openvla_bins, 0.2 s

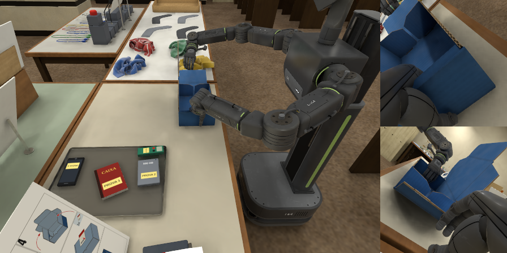R 9 -330 1269, -6 97 24, -12 23 -97, 20, tips 12 23 105, 18 56 105, 3 56 105, -10 56 103, -23 58 92. L 44 -17 987, -1 79 62, 10 61 -78, 5, tips 14 -29 104, 18 -46 104, 4 -47 104, -11 -48 102, -24 -49 91. Base. Camera 642, 1 -76 -65

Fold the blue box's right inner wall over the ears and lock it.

128 137 122 128 128 128 97 128 122 128 128 134 128 128 134 128 128 135 128 128 133 128 128 128 128 128 128 128 0 128 128 128 128 128 128 128 128 128 128 128 128 128 128 128 128 128 128
